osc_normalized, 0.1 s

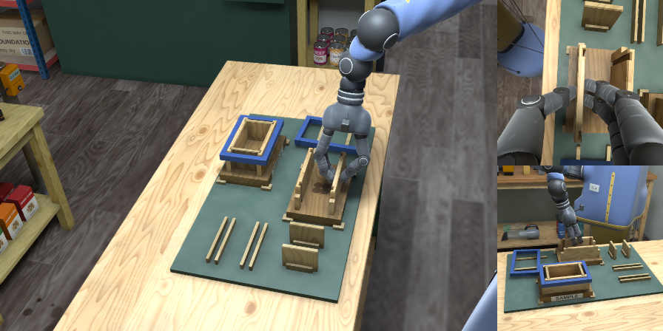R 603 39 92, -15 31 -94, 81 59 7, 5, tips 0 -16 175, 15 12 177, -15 12 177. Base. Camera -163 812 993, 65 -44 -62, -60 -79 -7

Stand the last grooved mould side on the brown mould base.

[0.001, 0.001, 0.003, 0.000, 0.000, 0.000, 1.00, 0.000, -0.041, 0.016, 0.000, 0.035, 0.013, 0.000, 0.038, 0.016, 0.000, 0.000, 0.000]
